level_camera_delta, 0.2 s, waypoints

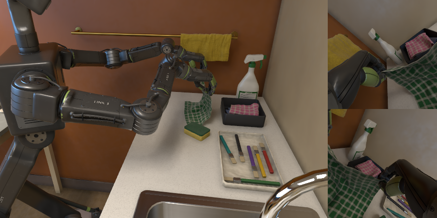R 188 412 966, 38 91 15, 91 -40 12, 0, tips 15 46 121, 20 57 125, 4 55 124, -12 52 122, -27 54 109. L 195 409 1185, 42 91 7, -91 41 7, 0, tips 15 -44 123, 21 -56 125, 5 -46 123, -13 -48 121, -27 -49 109. Base. Camera 1483, 0 46 89, 100 0 0

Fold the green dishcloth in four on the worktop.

R510512500500500500500t503513494i500488496m500498499r500500500l499500500 L511512500500500500500t502483492i499512495m500503498r500500500l500500500 B500500500
